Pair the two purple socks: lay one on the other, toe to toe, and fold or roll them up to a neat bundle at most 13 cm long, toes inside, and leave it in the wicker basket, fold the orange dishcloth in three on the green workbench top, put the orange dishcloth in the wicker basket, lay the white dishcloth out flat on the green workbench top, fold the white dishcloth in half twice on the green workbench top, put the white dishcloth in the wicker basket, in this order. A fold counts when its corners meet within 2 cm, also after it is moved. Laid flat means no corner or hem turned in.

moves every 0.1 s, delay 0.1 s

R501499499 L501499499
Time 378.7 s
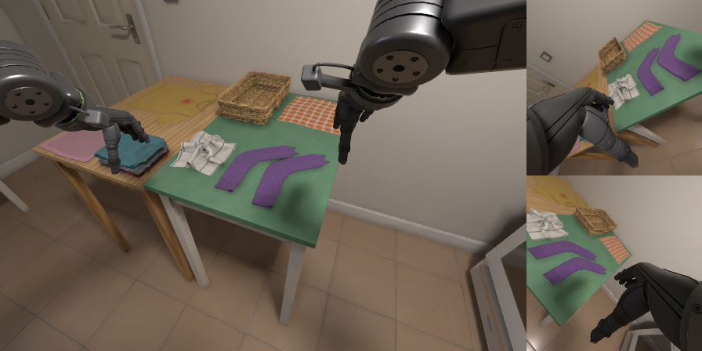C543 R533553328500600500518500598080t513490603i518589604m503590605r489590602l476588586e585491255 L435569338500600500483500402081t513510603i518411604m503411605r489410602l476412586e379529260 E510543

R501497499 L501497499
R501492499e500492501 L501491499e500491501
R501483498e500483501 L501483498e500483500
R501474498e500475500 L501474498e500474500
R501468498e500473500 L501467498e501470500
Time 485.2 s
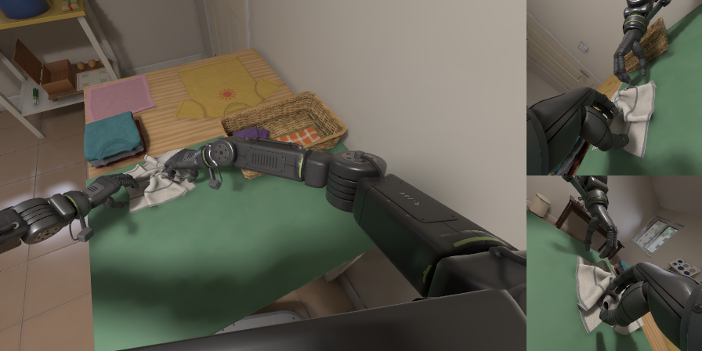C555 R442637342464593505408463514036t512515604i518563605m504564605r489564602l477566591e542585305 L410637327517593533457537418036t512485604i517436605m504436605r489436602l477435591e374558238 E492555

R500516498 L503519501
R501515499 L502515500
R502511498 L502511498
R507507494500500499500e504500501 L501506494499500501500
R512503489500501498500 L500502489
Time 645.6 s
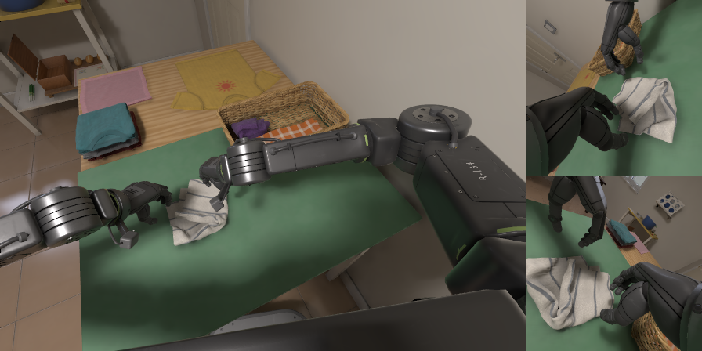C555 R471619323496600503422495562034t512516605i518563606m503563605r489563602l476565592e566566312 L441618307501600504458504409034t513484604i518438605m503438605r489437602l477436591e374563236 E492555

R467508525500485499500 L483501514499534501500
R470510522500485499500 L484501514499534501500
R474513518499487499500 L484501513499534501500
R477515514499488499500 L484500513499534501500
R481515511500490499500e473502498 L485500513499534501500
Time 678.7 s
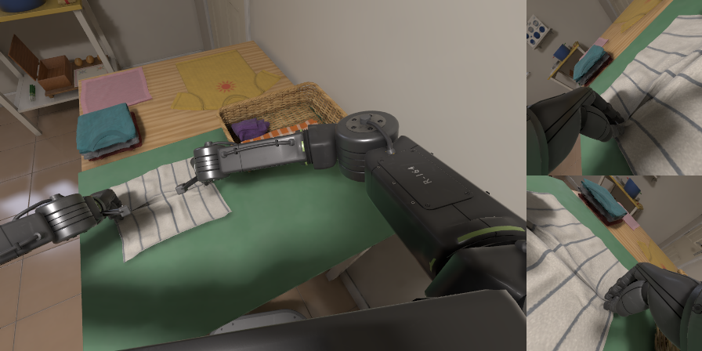C555 R459636340499600501448499585000t512530605i518541605m503540605r489538603l477540592e544570312 L408636314500600500540500408000t512470605i519459605m504459605r489462602l477460592e374564236 E492555

hold
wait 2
R500493504501499500500t503521492 L499492502501501500500t503480492i496511495m500507497
R499482508t502519493i499490496m501496498 L497482506t502482493i496510496m500506497
R497470514502499501500t502518493i499491496m501497498 L494469513503502501500t502483494i498510496
R495462516504500502500t502516494 L493461518504503502500t503484495i501510496m501506498
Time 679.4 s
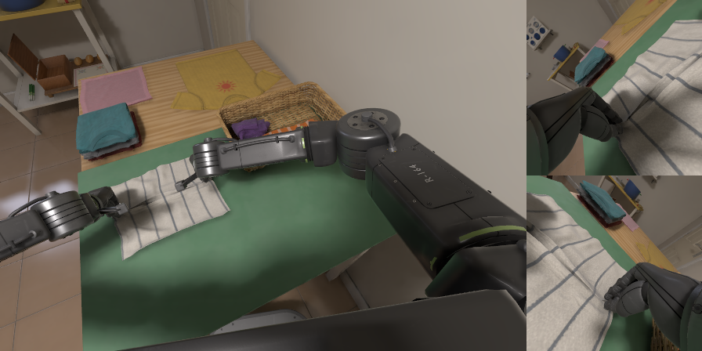C555 R458633341499600501447499585000t512531605i520541605m503540605r489538603l477540592e544569312 L407633315500600501539501408000t510469604i516457606m503458606r489462602l477460592e374563235 E492555

R494459519506501503500t502515495m501496498 L491459522506503503500t503485495
R493459521507502504500e497481504 L490459526507503503500
R493459523507503504500i498493497e495480504 L489460528508503503500t502485495i499508497
R492460523507503504500t502514495m500495498e494481503 L489460529508503503500
R493462522507503504500e495483502 L490461527508503503500t502486495m500505497
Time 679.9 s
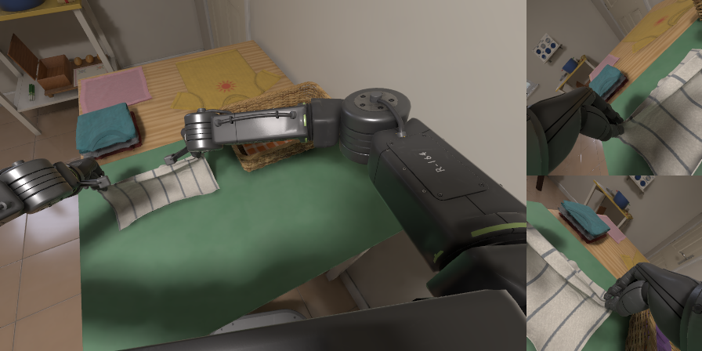C555 R455616350495599509449489586000t512532605i520541605m503541605r489538603l477540592e544561314 L403616325497599510535510407000t511470605i518458605m504459607r489462602l477460592e373559235 E492555

R493463521507503504500t502513496 L491462526508503503500
R494466519506503504500 L492466523507502503500
R495470517506502503500 L493470521506502502500
R496475514505502503500 L494475517505502502500
R497479511504501502500 L495478514505502502500
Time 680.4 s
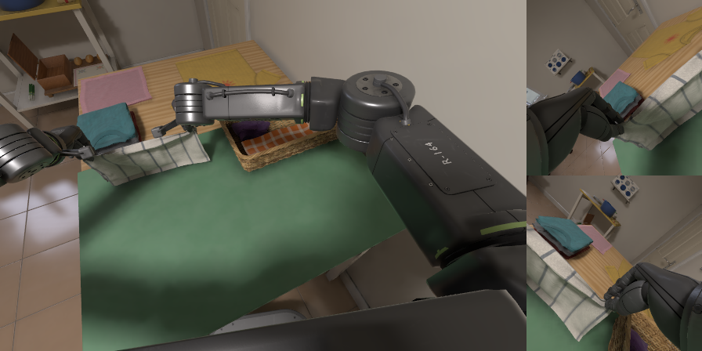C555 R452602359490598518454479586000t511532605i520540605m503541606r489538603l477540592e541554315 L399602336494598520531521407000t512469605i518458605m503459606r489462602l477460592e374557238 E492555

R499486507503501502500m501495498 L497486509503501501500
L499492504t502486496
hold
hold
hold
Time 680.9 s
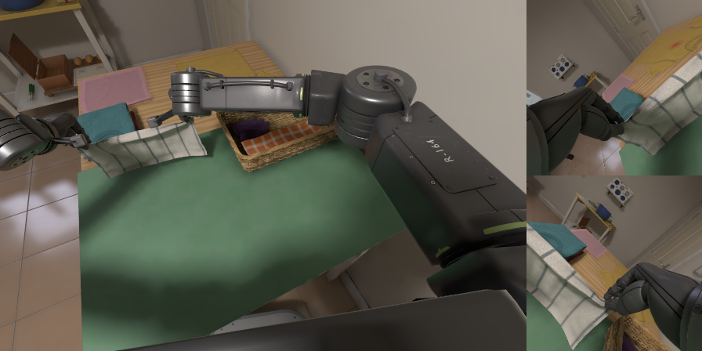C555 R451597362489597522455476586000t512532605i520540605m503541606r489538603l477540592e541553315 L397597340493597523529524407000t512469605i518458605m503458606r489462602l477460592e374557239 E492555

R501500499
hold
hold
hold
hold
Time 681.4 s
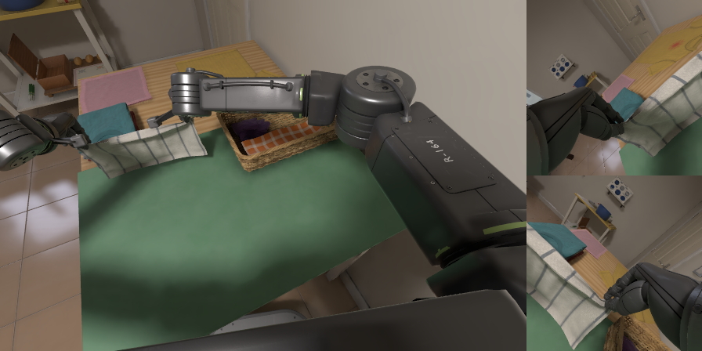C555 R451597362489597522455476586000t512532605i520540605m503541606r489538603l477540592e541553315 L397597339493597523529524407000t512469605i518458605m503458606r489462602l477460592e374557239 E492555

hold
hold
hold
hold
hold
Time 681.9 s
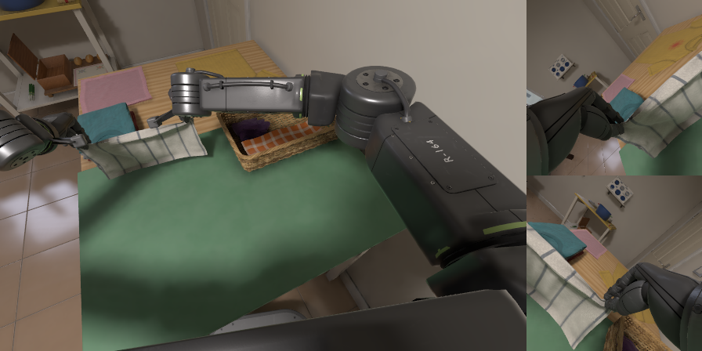C555 R451597362489597522455476586000t512532605i520540605m503541606r489538603l477540592e540553315 L397597339493597523529524407000t512469605i518458605m503458606r489462602l477460592e374557239 E492555

hold
hold
hold
hold
hold
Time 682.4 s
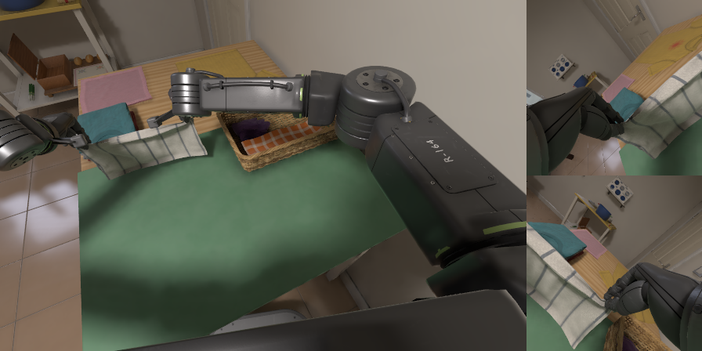C555 R451597362489597522455476586000t512532605i520540605m503541606r489538603l477540592e540553315 L397597339493597523529524407000t512469605i518458605m503458606r489462602l477460592e374557239 E492555

hold
hold
R503500499 L502500500
R509506498501502500500 L508506502501502501500
R518514496502504501500 L515514504503504501500
R525521493503507502500e518511501 L521521504504506501500
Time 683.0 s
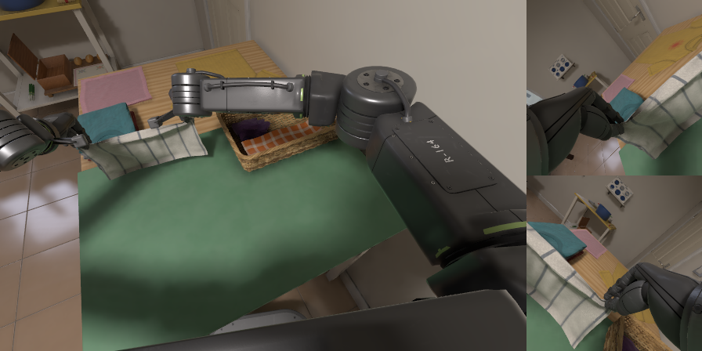C555 R451598362489597522455475586000t512532605i520540605m503541606r489538603l477540592e541553315 L398598340493597523529524407000t512469605i518458605m503458606r489462602l477460592e374557240 E492555

R528525488504507502500 L523525501505507502500
R525524480505505502500 L522524490506505502500
R521522471506503502500 L519522477506503502500
R516519465506501503500 L515519467507501501500
R514519462506500503500 L514519463507501501500
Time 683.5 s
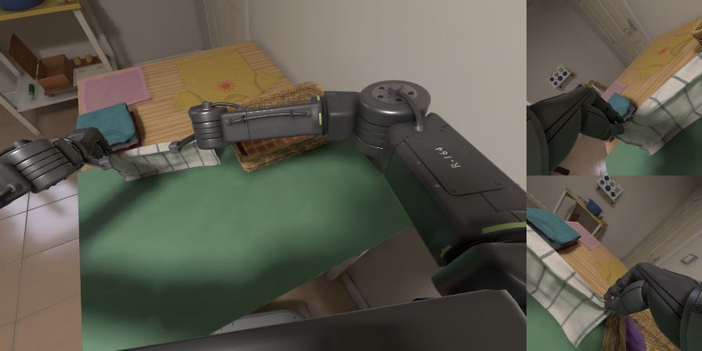C555 R461608356488595529463469587000t512532605i520540605m503541606r489538603l477540592e550559314 L406608338492595531521532408000t512469605i518458605m503458606r489462602l477460592e374561239 E492555

R513520462506500503500e512518496 L513520462507500501500
R513521463506500503500 L513521463506500502500
R512523464506500502500 L512523464506500501500
R512524465506500502500 L511524465506500501500
R512525466506500502500 L511525466506500501500
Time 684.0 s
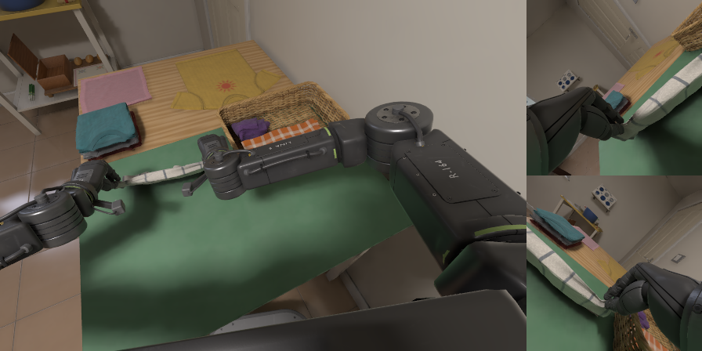C555 R466616341484591538465459584000t512532605i520540605m503541606r489538603l477540592e555567313 L411616324490591540520541411000t512469605i518458605m503458606r489462602l477460592e373562230 E492555

R511526465505500502500e512547479 L511525466506500502500
R511526466505500502500e519566465 L512525467505501502500
R512525467505500502500e521571456 L512525467505501501500
R512523470505500502500e518558457 L511522469505500501500
R511520473504500502500e514543464 L510520472504500501500
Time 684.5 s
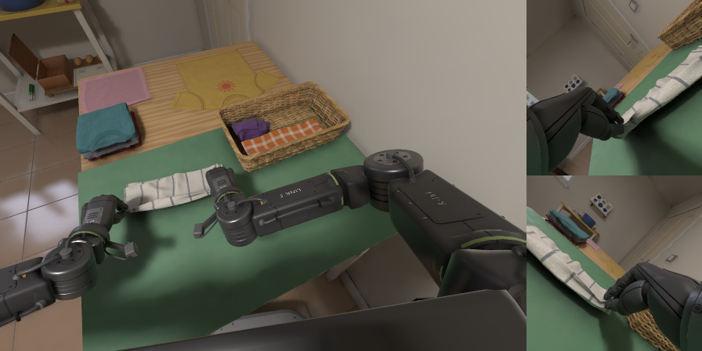C555 R470627327481588544466452581000t512532605i520540605m503541606r489538603l477540592e561588303 L415627310489587547519549415000t511469605i518458605m503458606r489462602l477460592e374565226 E492555

R508517477504500501500e510532470 L508517476503500501500e502508499
R506514482503500501500e508525474 L506513482502500501500
R504509488 L504508488502500500500
L503503494501500500500
hold
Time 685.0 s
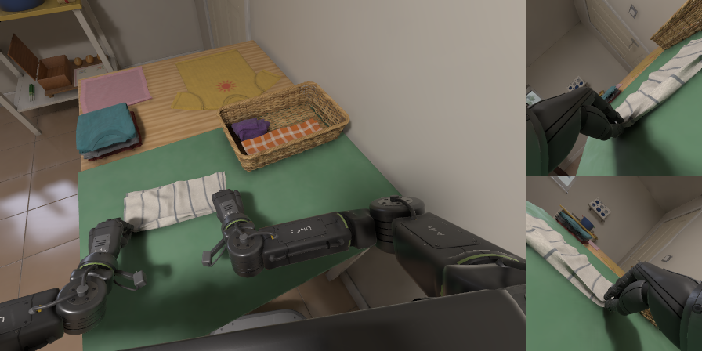C555 R473634319480585549467447578000t512532605i520540605m503541606r489538603l477540592e565602291 L418634301488585552519553417000t512469605i518458605m503458606r489462602l477460592e374568225 E492555

L501500499
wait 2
Rt502512496i498495498m501497498r500502500l499501500 Lt502488496i499506498m500504498r500499500l499498500
Rt502503498i498503500m500505499r499509500l498507501 Lt502496498i499498500m500496499r500492500l499494501
Rt501494500i500512501m500512500r499516500l499514500 Lt501506499i499487501m500487500r500487500l499484501
Rt501490500i500516501m500513500r499516500l500518500 Lt501509499i499485500m501484500r500486500l500484500
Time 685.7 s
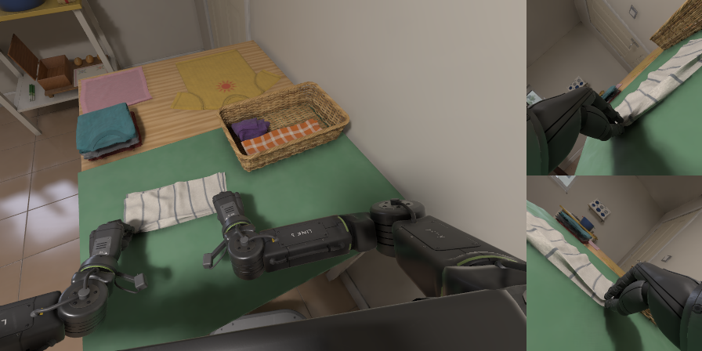C555 R473634318480585549467447578000t512532604i518543605m503543605r489542602l476544593e566602290 L418634301488585552519553417000t512469605i518457606m503456606r489458602l476457593e375568225 E492555

Rt500489500i499514500m500512500r501510500l501512499 Lt501510500i500485499m501488499r501492499
Rt500494500i499507500r501506500 Lt500506500i500493499m500495499r500492500l501493499
Rt500496500m500503500l501502499 Li500498500r500495500l500497499
Rt500496500 Lt500503501i500501500
Lt500503501
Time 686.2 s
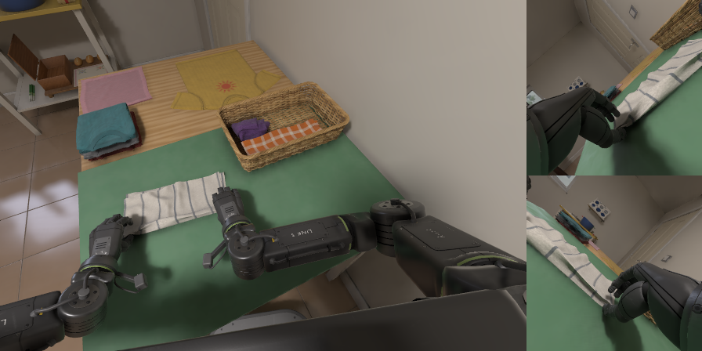C555 R473634318480585549467447578020t513524604i518557606m503557605r489557602l477559591e566602290 L418634301488585552519553417021t513476604i518443606m503443605r490443602l477441592e374568225 E492555

Rt500496501
Rt500496501 Lt500504501
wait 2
R502495498t500489501i500505500m500505500r500505500l500505500 L501495498t500511501i500495500m500495500r500494500l500494500
R503489496t500486501i500507500m500507500r500507500l500507500e503504495 L502489496t500514500i500493500m500493500r500493500l500493500
R504482491t500486500e506512485 L503482491t500515500
R505478489499500500500t500494500e506518476 L503477489499501500500t500507500
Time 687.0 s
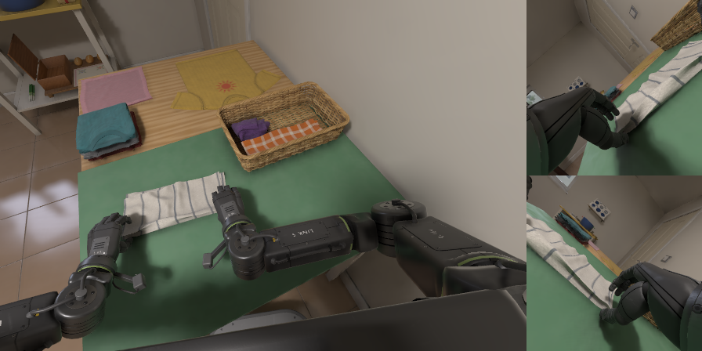C555 R474632318480585549467447578036t513513605i518562606m503562605r489562603l477564591e566602290 L419632300488585552519553417035t513486605i518438605m503438605r489437602l476436592e374567224 E492555

R503478495496497498500t500502500e505513481 L499477495494503500500t500498500
R499481505491493495500t500505500e502504494 L495480505488507499500t500495500
R495484513488489493500e500492510 L491483514484510498500
R493486517486488493500 L490485517483511498500
R493487518485487493500 L490486519483511498500
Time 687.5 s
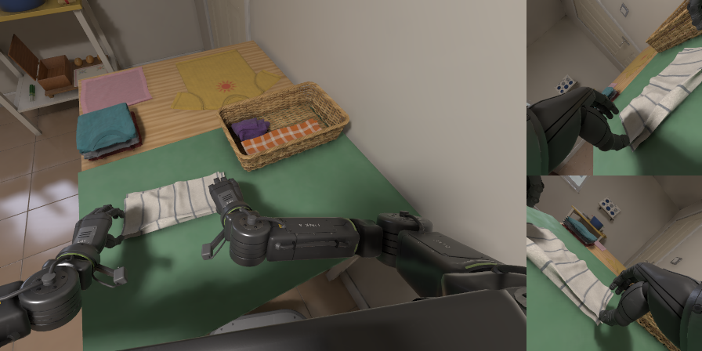C555 R473625318482591538457458580037t513514605i518564606m503564605r489564603l477566591e567606285 L417625301493591540512541410037t513486605i518436605m503436605r489436602l476434592e372557221 E492555

R493489519486487493500 L490488521483512498500t500499500
R491492525488486493500 L489492527486514499500
R489496531490485493500 L488496533489516499500
R489500536492486494500 L488501536492517500500
R491503536494487496500 L489503536494516500500
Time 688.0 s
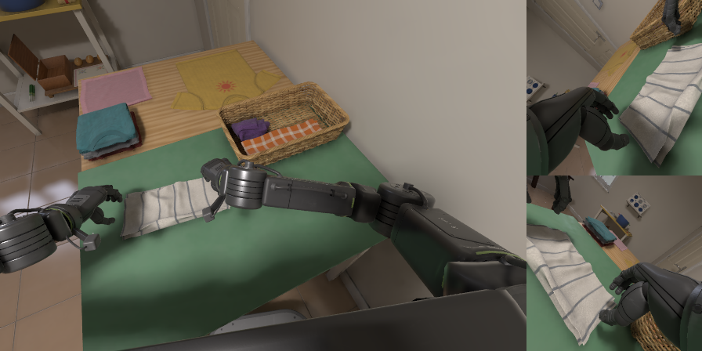C555 R469622328487598517438479575037t513514605i518564606m503564605r489564603l477566591e565597296 L412622311500598520494520402037t513485605i518436605m503436605r489436602l476434592e372552222 E492555

R493504532496489497500 L491504532496515500500
R494504526497491498500 L493503527497512500500
R496502517498494499500 L496502517498508500500
L498501508
hold
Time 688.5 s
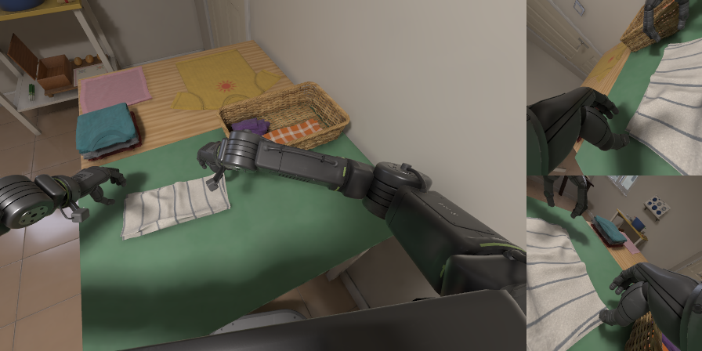C555 R466624339489599509427486567037t513514605i518564606m503564605r489564603l477566591e562590302 L408624322504599514476514404036t513485605i518436605m503436605r489436602l476434592e372557229 E492555

hold
hold
L501499499
R501500499 L504500496499497501500t500506500i500494500m500495500r500494500l501496500
R500500497500498500500 L509500492497491501500t500511500i500489500m500489500r500489500l500489500
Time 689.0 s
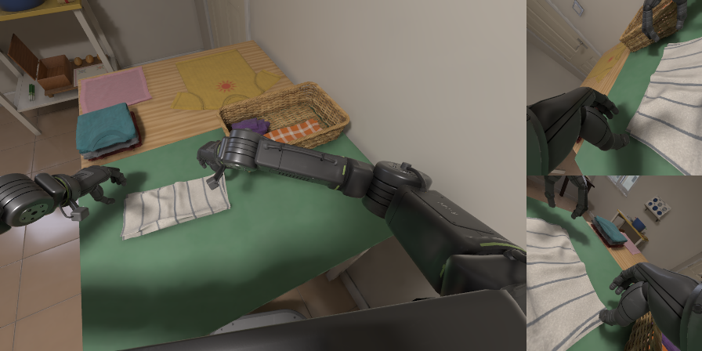C555 R466624340489599509427486567037t513514605i518564606m503564605r489564603l477566591e562589302 L408624323503599514476514404037t513485605i518436605m503436605r489436602l476434592e372558230 E492555

R500500495500497500500 L514500487496485501500t500516500i500484500m500484500r500484500l500485498
R499499495500496500500 L517501485496482500500
R499499495 L517501485496481500500
R499499496500497499500 L517501485496480500500
R500499496501497499500 L517502485496480500500
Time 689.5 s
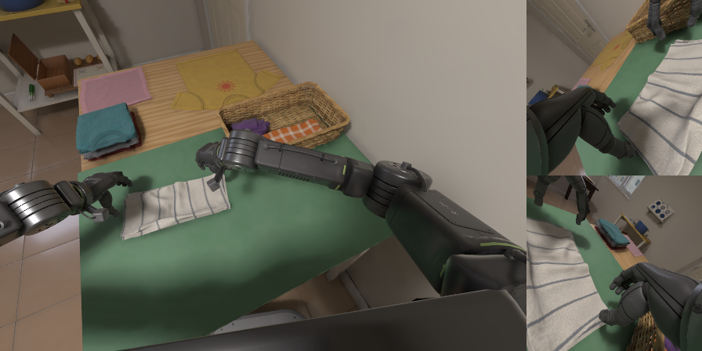C555 R465624338489599509424486564037t513514605i518564606m503564605r489564603l477566591e562589302 L413625318501600508498508400069t513501605i518420606m503419605r489419602l477420590e373559230 E492555

R500499496501497500500 L516503485496480500500
R500499496500497500500 L514508485496481500500
R500499496 L512515484496482500500
R499498497500498500500 L509521486497485500500
R499499497500498500500 L505523490498489500500
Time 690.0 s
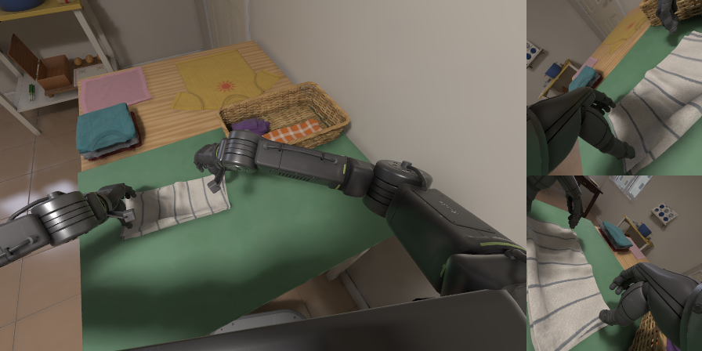C555 R465624337489599509422486561037t513514605i518564606m503564605r489564603l477566591e562589302 L419628311499600503526503403070t513502605i518419606m503419605r489419602l477420590e374565234 E492555

R500499497 L503521495499493500500
R500499497500498500500 L501517499e503508506
Re501496503 L500512500
hold
hold
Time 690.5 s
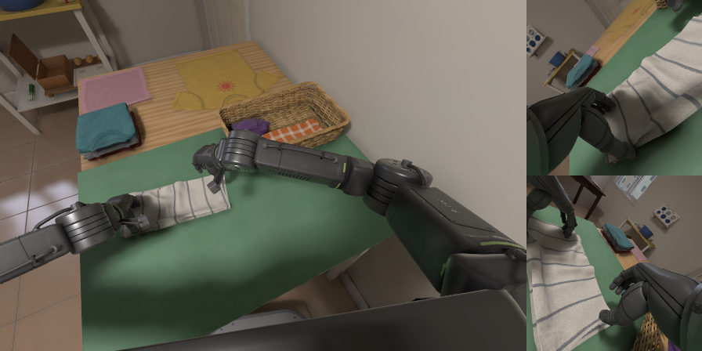C555 R464623336489599509420486559037t513514605i518564606m503564605r489564603l477566591e562588303 L420636310499600501534501406070t513502605i518419606m503419605r489419602l477420590e376569236 E492555

hold
hold
L501501501499501500500t500503500i500497500m501497501r500497500l500496498
L501501503499503500500t500508499i500493500m501492501r500493500l500493497
L501501504499504500500t500509498m501491500
L501501504500504500500t500505499m501491500
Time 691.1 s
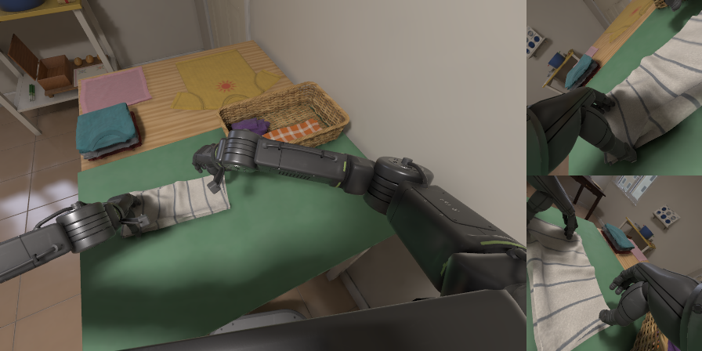C555 R464623336489599508420486559037t513514605i518564606m503564605r489564603l477566591e562588303 L420636311499600501532501405080t513507604i518414605m503416605r489414602l477416588e376570236 E492555

L501501504500504500500t500501500m500494500
L501501504500504500500m500496500
Lt500498501m500498500
hold
L501500500499501499500t500499500m500501500
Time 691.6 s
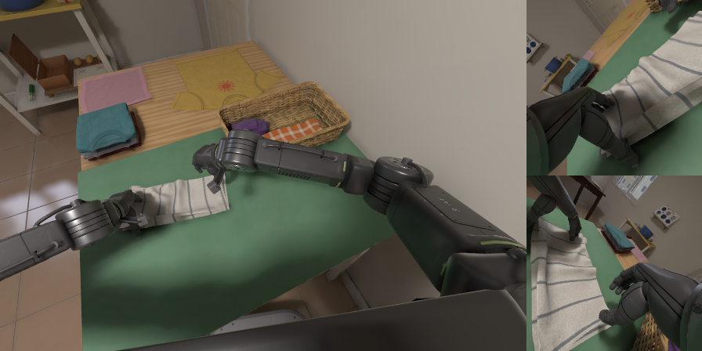C555 R464623336489599508420486559037t513514605i518564606m503564605r489564603l477566591e562588303 L420636312499600502528502404081t513509604i518414605m503409605r489412602l477413586e376569237 E492555

hold
Li500498499m500502500
Lm500502500
L501496499m501503500
L501488499m501503501
L501485499m501503501
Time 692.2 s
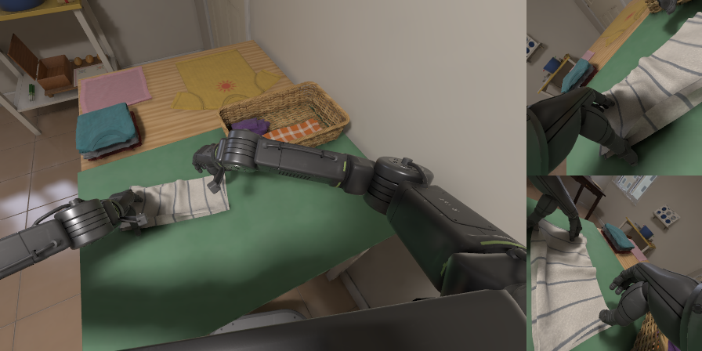C555 R464623336489599508420486559037t513514605i518564606m503564605r489564603l477566591e562588303 L420636312500600501527501404081t513509604i517415605m503410605r489412602l477413586e376569236 E492555

L501488499m500501500
Li500497499
hold
hold
L502498501500495500500t500498501i500501500m499503500r500503500
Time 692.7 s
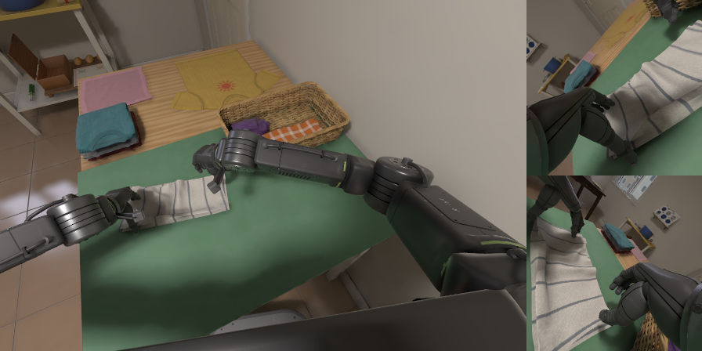C555 R464623336489599508420486559037t513514605i518564606m503564605r489564603l477566591e562588303 L420632312500600501527501404081t513509604i517414605m504413605r489412602l477413586e375568236 E492555

L504497503500491500500t500492501i500507500m500506500r500505500l500505503
L505496504500487500500t500491501i500508500l500508504
L506497505500486501500t500496500i500503499m500506500r500505500
L505497505500486501500t500498499i501501499m500505500r500505500l500503501
L505499504501487501500t500498500m500502500l500501500
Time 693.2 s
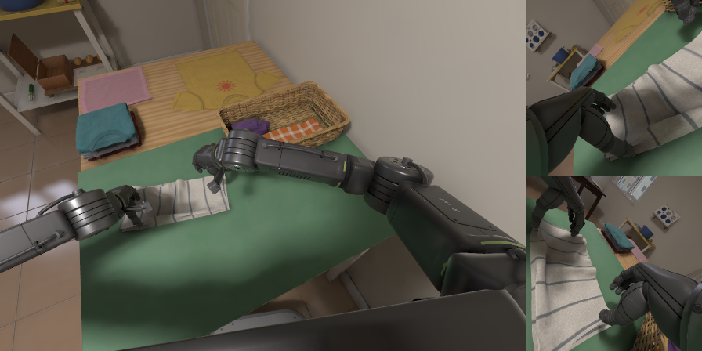C555 R464623336489599508420486559037t513514605i518564606m503564605r489564603l477566591e562588303 L421631314500600500541501409067t513500605i517422605m504420605r489418602l477421590e377570239 E492555

L504501503501489500500t500492500i500504500m500503500
L504505502500491500500t500499500i500501500m500501500r500501500
L503508501500494500500
L502510500500496500500i500498500
L501511499i500499500
